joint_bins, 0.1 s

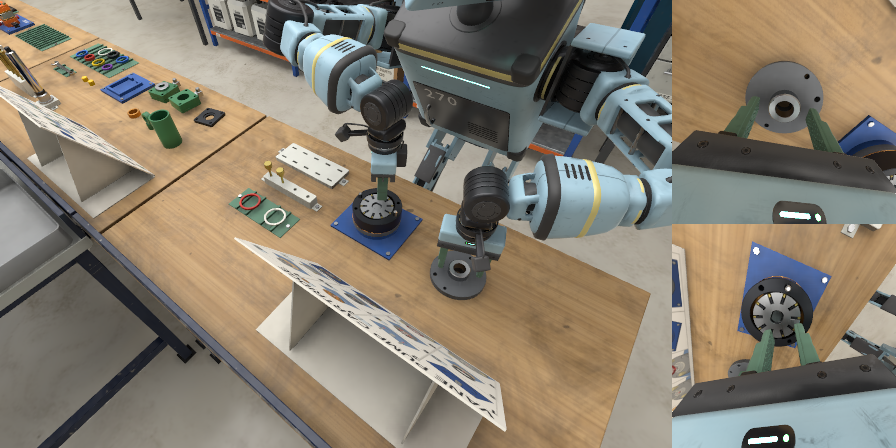R joints 142 12 -102 99 -72 80 -41, 456 3 931, 1 0 -100, -83 -55 -1, 30. L joints 128 48 -99 112 -88 84 -98, 486 222 861, 1 0 -100, 33 -94 0, 66. Torso joints 342. Base. Camera 939 324 1522, -45 -44 -77, -64 77 -7

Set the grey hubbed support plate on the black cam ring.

128 140 126 132 128 129 131 69 127 128 128 128 127 127 128 153 128 128 128 128
